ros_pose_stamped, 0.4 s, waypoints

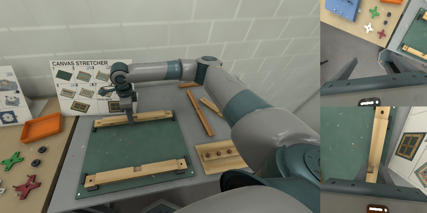R 569 -75 47, 0 0 -100, 97 -25 0, 40. L 340 434 302, 0 -1 -100, 28 -96 0, 128. Base. Head -25 46. Camera 128 -32 566, 63 -29 -72, -42 -91 0
right_pose: {position: {x: 0.5693, y: -0.0749, z: 0.0468}, orientation: {x: -0.792, y: -0.611, z: 0.001, w: 0.000}}
right_gripper: {position: 0.0396}
left_pose: {position: {x: 0.3404, y: 0.4339, z: 0.3016}, orientation: {x: 0.990, y: 0.141, z: -0.002, w: 0.003}}
left_gripper: {position: 0.1280}
base: {forward: 0.0000, left: 0.0000, turn_left: 0.000}
head: {pan: -0.435, tilt: 0.801}

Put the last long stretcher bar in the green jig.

right_pose: {position: {x: 0.5688, y: -0.0750, z: 0.0402}, orientation: {x: -0.792, y: -0.610, z: 0.002, w: 0.000}}
right_gripper: {position: 0.0296}
base: {forward: 0.0000, left: -0.0001, turn_left: 0.000}
